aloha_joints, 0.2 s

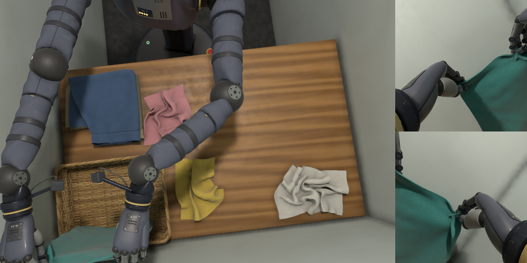R joints 100 1 -36 10 69 -27 -30, 890 -117 442, 70 24 -67, 64 22 74, 0, tips 20 49 121, 24 61 127, 6 55 127, -12 48 121, -28 51 109. L joints 95 11 -67 53 20 -47 58, 840 73 444, 74 -8 -66, -67 -5 -74, 0, tips 17 -40 125, 22 -54 127, 4 -47 126, -13 -47 121, -28 -49 109. Torso joints 640. Base. Camera 579 216 1169, -9 -1 -100, -15 99 0
[1.667, 0.199, -1.168, 0.933, 0.348, -0.825, 1.018, 0.00, 0.017, -0.040, 0.125, 0.022, -0.054, 0.127, 0.004, -0.047, 0.126, -0.013, -0.047, 0.121, -0.028, -0.049, 0.109, 1.747, 0.013, -0.633, 0.178, 1.198, -0.474, -0.516, 0.00, 0.020, 0.049, 0.121, 0.024, 0.061, 0.127, 0.006, 0.055, 0.127, -0.012, 0.048, 0.121, -0.028, 0.051, 0.109, 0.640, 0.000, 0.000, 0.000]

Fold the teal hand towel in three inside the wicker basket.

[1.666, 0.202, -1.167, 0.934, 0.351, -0.826, 1.017, 0.00, 0.022, -0.087, 0.096, 0.018, -0.025, 0.111, 0.006, -0.034, 0.117, -0.013, -0.047, 0.121, -0.028, -0.049, 0.109, 1.759, 0.005, -0.610, 0.148, 1.198, -0.469, -0.544, 0.00, 0.021, 0.080, 0.100, 0.019, 0.031, 0.112, 0.005, 0.041, 0.119, -0.012, 0.049, 0.121, -0.028, 0.051, 0.109, 0.640, 0.000, 0.000, 0.000]
